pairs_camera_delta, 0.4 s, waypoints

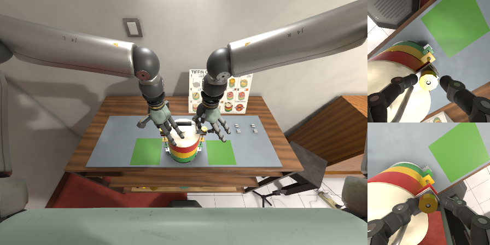R 95 26 569, 0 62 78, 87 38 -31, 30, tips 0 -24 145, 23 102 129, 0 23 147, -23 97 134. L -98 27 567, 0 61 79, -75 -52 40, 30, tips 0 25 145, 23 -100 131, 0 -23 146, -23 -103 129. Base. Head 0 52. Camera 698, 0 -61 -79

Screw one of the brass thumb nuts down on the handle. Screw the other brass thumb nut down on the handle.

R: position x=+0 y=+0 z=+0 rotation rx=+0.0 ry=+1.3 rz=+1.6 grip=-21 thumb thumb_x=+0 thumb_y=+4 thumb_z=+0 index index_x=+0 index_y=+1 index_z=+0 middle middle_x=+0 middle_y=-7 middle_z=+0 ring ring_x=+0 ring_y=+5 ring_z=-5 | L: position x=+1 y=+1 z=+0 rotation rx=-0.1 ry=+1.7 rz=+2.2 grip=-22 thumb thumb_x=+0 thumb_y=-8 thumb_z=+0 index index_x=+0 index_y=-2 index_z=-2 middle middle_x=+0 middle_y=+6 middle_z=+0 ring ring_x=+0 ring_y=+0 ring_z=+0 | base forward=+0 left=+0 turn_left=+0.0 | head pan=+0.1 tilt=+0.0
